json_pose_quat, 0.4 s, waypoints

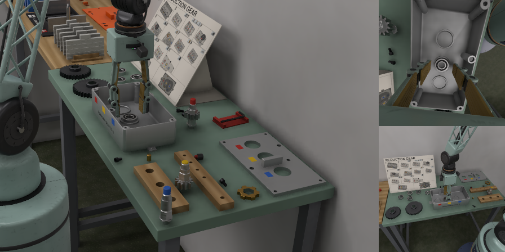R 268 -410 57, 0 0 -100, 0 100 0, 70. Base. Camera -1310 152 869, 80 -39 -46, -41 -91 5
{"arm": {"position": [0.268, -0.410, 0.057], "rotation": [0.002, -0.002, 1.000, 0.001], "gripper": 0.070}, "base": [0.000, 0.000, 0.000]}

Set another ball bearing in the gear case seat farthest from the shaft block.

{"arm": {"position": [0.289, -0.427, 0.135], "rotation": [0.001, 0.025, 1.000, 0.002]}}
